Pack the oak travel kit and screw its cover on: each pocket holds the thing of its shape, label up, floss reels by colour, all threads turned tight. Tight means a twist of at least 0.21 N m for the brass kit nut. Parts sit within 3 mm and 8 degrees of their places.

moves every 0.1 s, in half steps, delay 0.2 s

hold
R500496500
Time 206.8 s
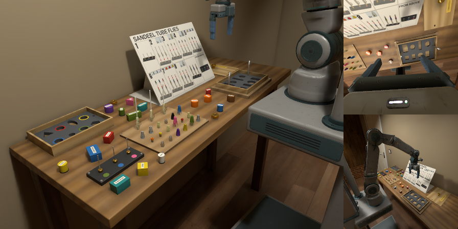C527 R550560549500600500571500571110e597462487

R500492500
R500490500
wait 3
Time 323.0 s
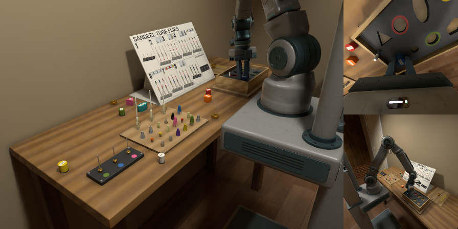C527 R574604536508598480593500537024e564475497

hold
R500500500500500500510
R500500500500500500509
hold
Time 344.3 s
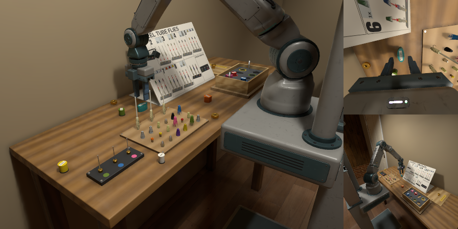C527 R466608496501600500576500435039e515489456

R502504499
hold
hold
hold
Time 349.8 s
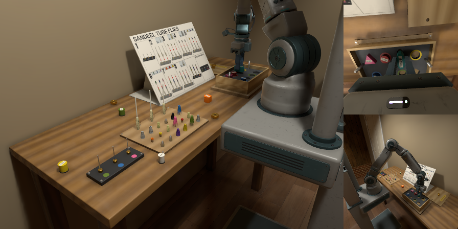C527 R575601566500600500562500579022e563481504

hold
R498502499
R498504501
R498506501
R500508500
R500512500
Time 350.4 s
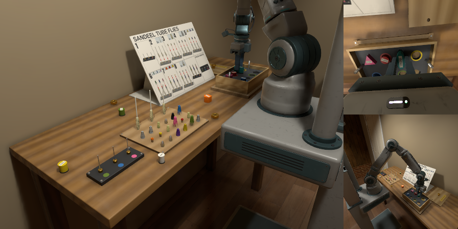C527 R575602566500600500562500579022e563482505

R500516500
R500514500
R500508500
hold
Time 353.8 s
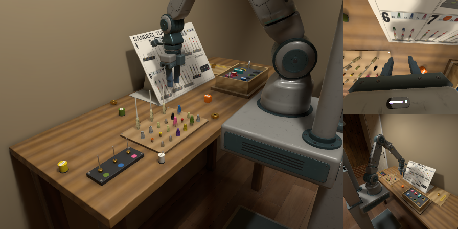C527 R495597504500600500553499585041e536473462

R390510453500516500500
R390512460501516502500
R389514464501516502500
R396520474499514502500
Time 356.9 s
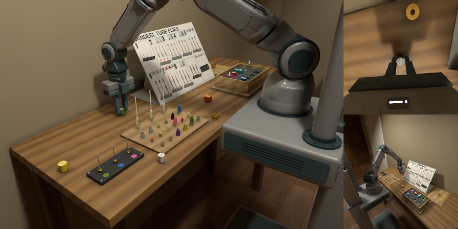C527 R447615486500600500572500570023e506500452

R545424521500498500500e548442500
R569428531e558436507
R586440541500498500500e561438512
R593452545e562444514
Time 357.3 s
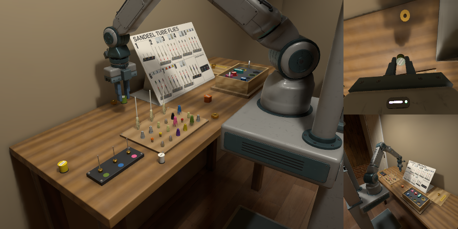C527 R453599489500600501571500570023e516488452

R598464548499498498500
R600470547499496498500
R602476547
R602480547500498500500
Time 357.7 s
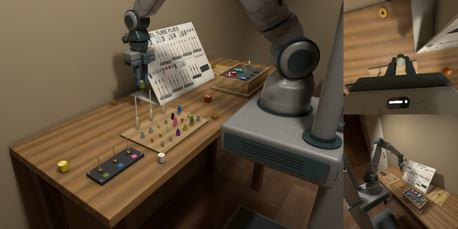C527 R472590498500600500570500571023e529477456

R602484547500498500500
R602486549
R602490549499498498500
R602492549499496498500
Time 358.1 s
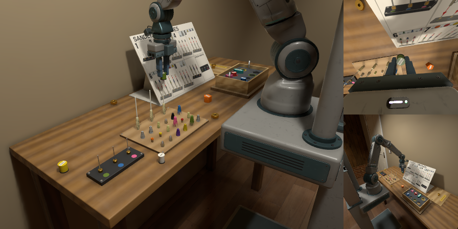C527 R490587507499600500569501573023e538471459

R602496549
R602496549502498499500
R604500546502498499500
R602500547499496498500e528494519
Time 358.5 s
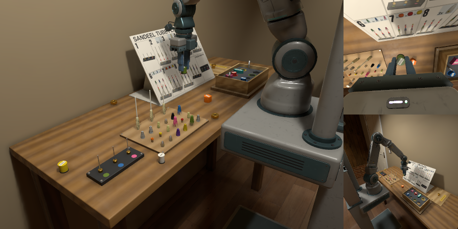C527 R511585517500600500567501574023e548467463

R602502549e522498521
R602502549499498498500
R604504548502498499500
R604506548
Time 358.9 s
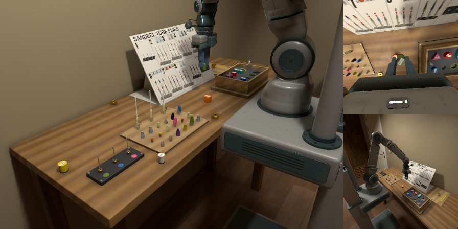C527 R532585527500600500566500575023e554466468

R602508549500498500500
R602510549499496498500
R602512549
R602514547
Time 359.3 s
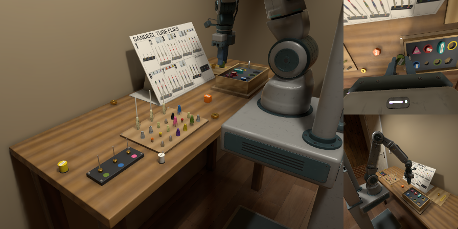C527 R552586537499600500565500576023e559466474

R602516547500498500500
R599522546
R590530542502498499500
R574536536502498499500e516528558
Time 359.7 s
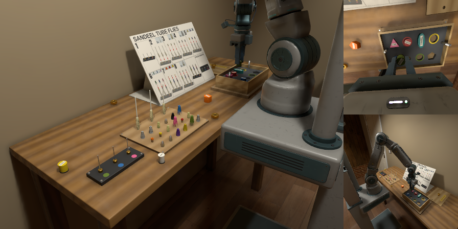C527 R573589547500600500563500578023e564469485

R549542522
R524546512
R507536504
R502522499
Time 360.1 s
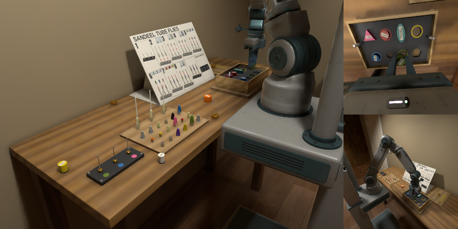C527 R589597554499600500562500578023e568476499

hold
R499504498
hold
hold
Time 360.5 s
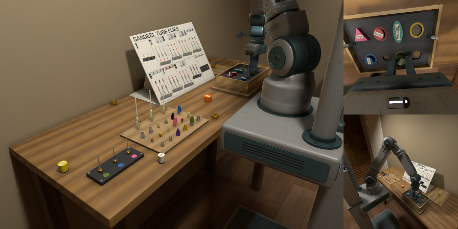C527 R589601555500600500562500578023e568477501

hold
R499500502
R499504504
R499506502
R500508500
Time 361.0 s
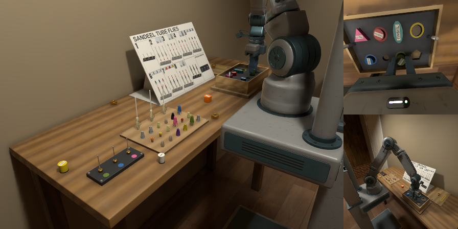C527 R589602555500600500562500578023e568477501

R500512500
R500516500
R500514500
R500508500
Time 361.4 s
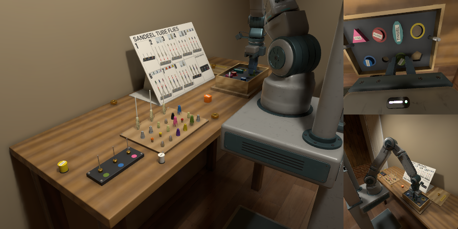C527 R589604555500600500562500578023e568478502

R500504500
hold
hold
R500500500500500500510
R500500500500500500509
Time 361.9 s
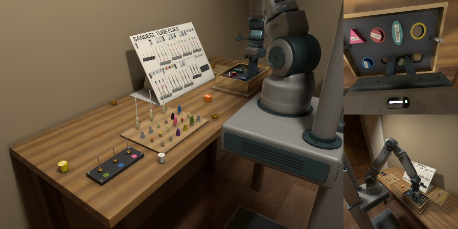C527 R589605555500600500562500578023e568479503

hold
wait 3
R500484500
R497466497
R483450482500498500500
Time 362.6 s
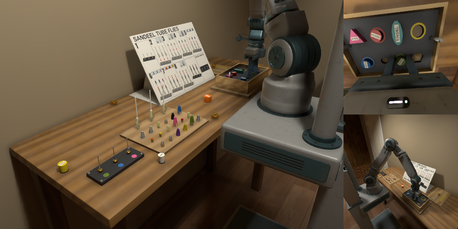C527 R589605555500600500562500578032e568479503

R463446464500498500503
R441454443
R429464430
R421476422500498500500
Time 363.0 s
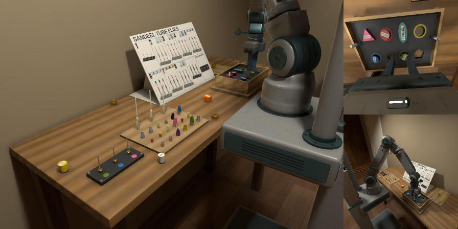C527 R585597552499600500561500579036e567474495

R420480418
R419484416498496501500
R421488416
R423490415
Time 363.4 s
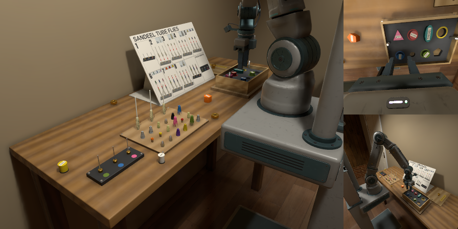C527 R569591534500600501560500580035e565465475

R425492413500498500500
R425492413
R426494410498496501500
R426496410
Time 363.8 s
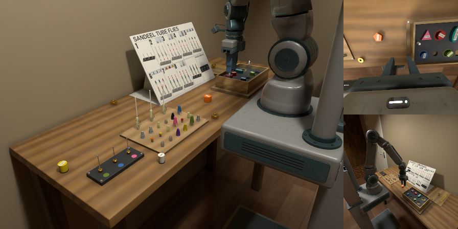C527 R555589519500600500559500581035e567462465

R428496410
R429496407501498502500
R429498407
R431500407498496501500
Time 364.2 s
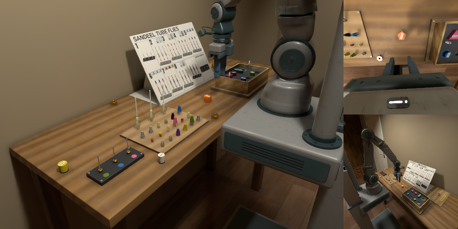C527 R540588501501600500558499582035e571460457

R433500404
R435502404498498501500
R435504404499498502500
R435506404
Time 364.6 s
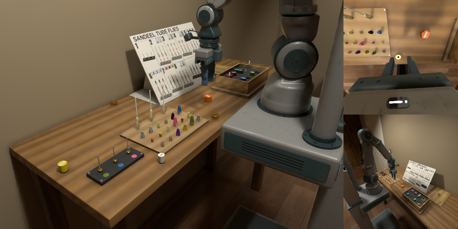C527 R527588481501600501556499583035e571459452

R436506401498498501500
R438508401498498501500
R440510400498498501500e454510469
R442512400498498501500
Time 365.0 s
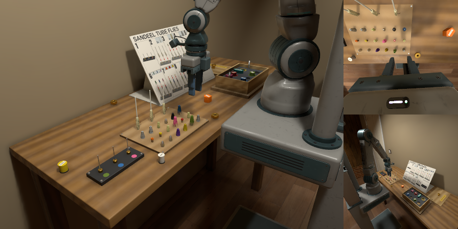C527 R514589462500600501555499584035e566460448

R442514400498496501500
R444518399
R446522399
R448526400498498501500
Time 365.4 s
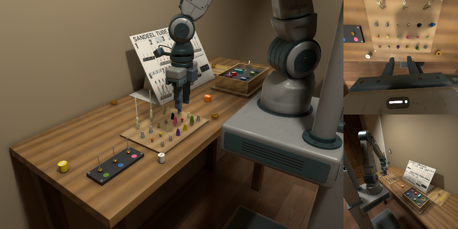C527 R503591441500600501553499585035e556463442

R451532403
R458540414500498500500
R466548428501498502500
R477550454
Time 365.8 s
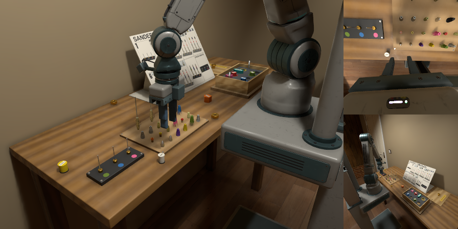C527 R493596421501600500552500585035e545468432

R489548476
R495536491
R499524498
hold
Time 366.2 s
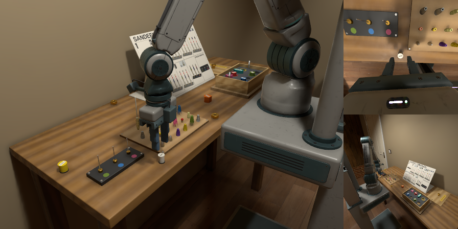C527 R488606410500600501551499586035e535475425

hold
hold
R500500500
R500500500
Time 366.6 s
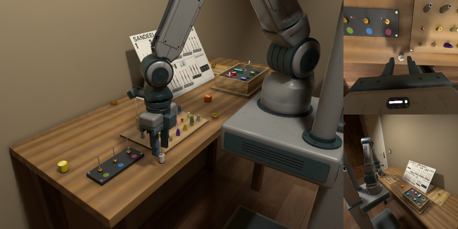C527 R487609410500600500551500586035e533477424

R500506500
R502514501
R502522501
R502524501
R502522501
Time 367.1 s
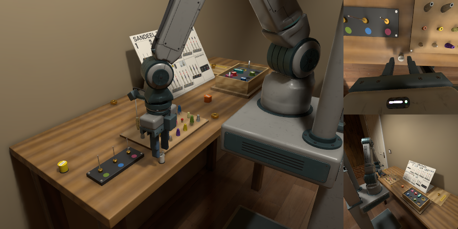C527 R488612410500600500551500586035e531478423

R500516500
R500508500
R500504500
hold
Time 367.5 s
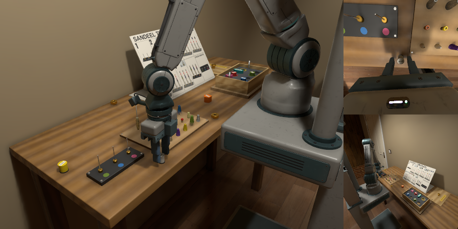C527 R488615410500600500551500586035e529480422

R501500502500500500465
hold
hold
hold
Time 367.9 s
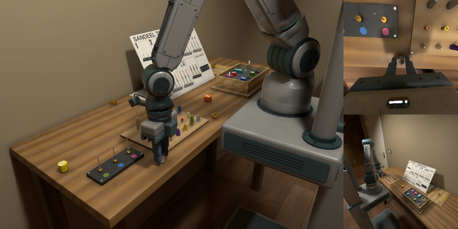C527 R488615410500600500551500586018e529480422

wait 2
R500482500
R502464501
R508442512
R514430529500498500500
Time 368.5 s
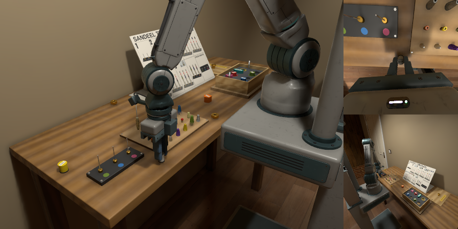C527 R488613410500600500551500586017e530479423

R523428556
R536436579499498498500
R544450594499498498500
R548462599
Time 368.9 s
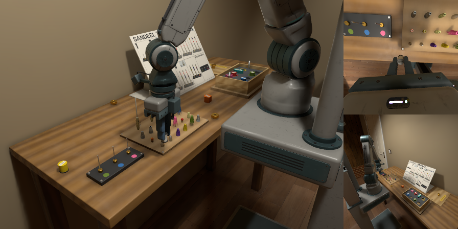C527 R492598420500600500550500586017e543469432

R552470600502498499500
R554474601502498499500
R554480601500496500500
R556484601
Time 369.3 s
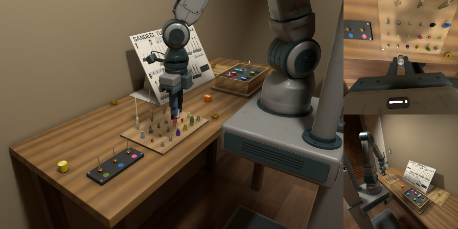C527 R501592438500600500549500587017e553464440

R558486600502498499500
R560488600502498499500
R560492600
R562494599501498498500
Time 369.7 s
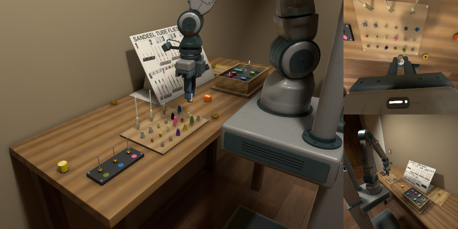C527 R514588461499600500547501588017e566460448

R564496599501496498500
R566498598
R568500598502498499500
R570500597502498499500
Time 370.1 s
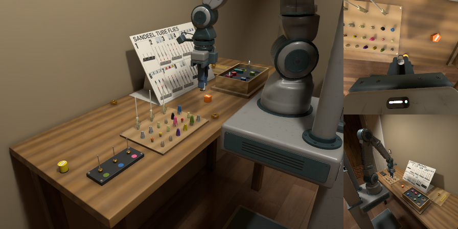C527 R525588478500600499545501589017e571459451

R569502595
R571502595502498499500
R573504594502496499500
R575504594
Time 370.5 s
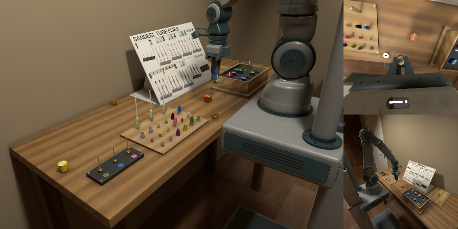C527 R539588497499600499544501590017e573459455

R577506591501498498500e472512541
R577508591501498498500
R578510589
R580512588502498499500
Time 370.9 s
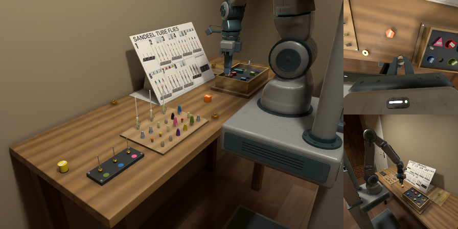C527 R555589518499600499542501591017e568462465

R581514586502496499500
R580516582
R576522573501498498500
R566528561
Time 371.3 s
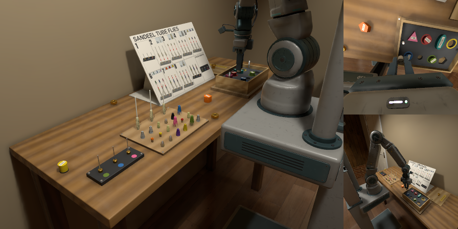C527 R569591534499600500540501592017e566465475

R544536542
R525540522
R508534508
R502522501500498500500
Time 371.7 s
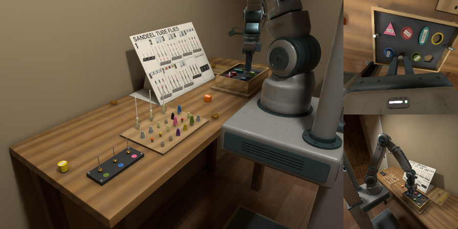C527 R581598545500600500540500592017e566472491

R500510500
hold
hold
hold
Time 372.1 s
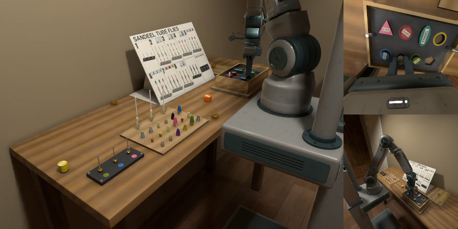C527 R582601545500600500539500592017e566473494

R498502501
R499504502
R499508502
R500510500
R500514500
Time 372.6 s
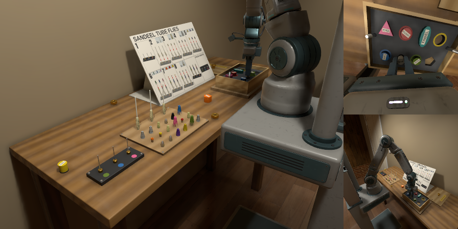C527 R581602546500600500539500592017e566474494

R500516500
R500514500
R500508500
R500504500
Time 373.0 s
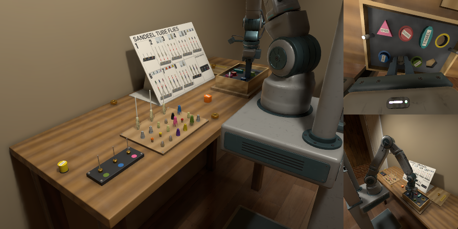C527 R581605546500600500539500592017e566475496

R500502500
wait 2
R500502500500500500510
R500502500500500500509
hold
